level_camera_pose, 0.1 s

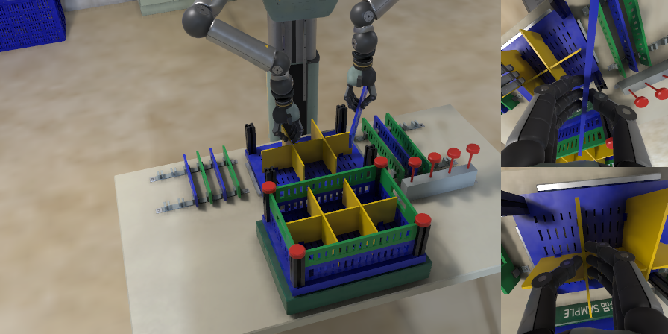R 69 1177 1535, 9 99 5, 97 -10 24, 4, tips 0 -12 144, 23 9 147, 0 10 147, -23 10 146. L 302 1028 1503, 1 100 3, 95 0 -31, 2, tips 0 12 144, 23 -8 146, 0 -8 145, -23 -8 146. Base. Camera 1314, -4 65 76, 100 6 0
R517794634509599505597490524004t500500500i500500500m500500500r500500500 L576757626501600503595500469002t500500500i500500500m500500500r500500500 B500500500

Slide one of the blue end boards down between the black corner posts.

R511788633509599505597490524024t500488500i500511499m500511499r500510500 L567759619500600504584502447000t500474485i500516493m500518490r500515493
